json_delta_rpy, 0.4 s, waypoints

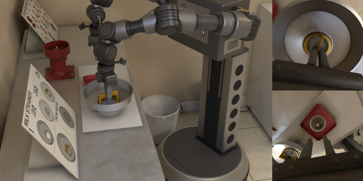R 535 -190 170, 0 0 -100, -81 -58 0, 32. L 621 13 93, 0 0 -100, 19 98 0, 8. Base. Camera 1366 1264 1006, -49 -69 -53, -81 59 -2

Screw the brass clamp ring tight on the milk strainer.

{"right": {"position": {"x": 0.4, "y": 0.0, "z": 0.1}}, "left": {"position": {"x": 0.1, "y": 0.1, "z": -3.3}, "rotation": {"roll": 0.2, "pitch": -0.5, "yaw": -52.4}, "grip": 0.00}}
